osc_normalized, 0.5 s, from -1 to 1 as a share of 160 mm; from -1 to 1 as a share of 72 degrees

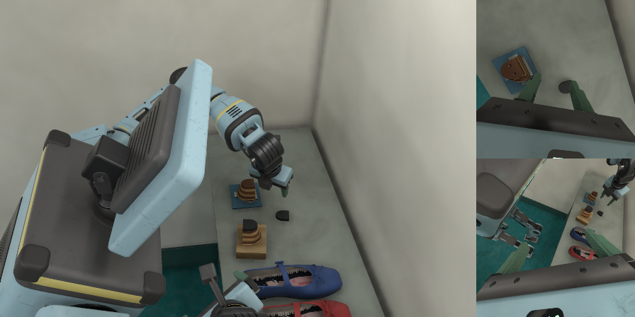R 309 -168 1060, -13 74 -66, 84 44 32, 110. L 532 282 862, 21 26 -94, 78 -63 0, 56. Base. Camera 281 -626 1800, 12 74 -66, 99 -16 0

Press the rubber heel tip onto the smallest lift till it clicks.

[0.000, 0.000, 0.000, 0.000, 0.000, 0.000, -1.00, 0.108, -0.152, -0.012, 0.001, 0.013, -0.564, -0.02, 0.000, 0.000, 0.000]
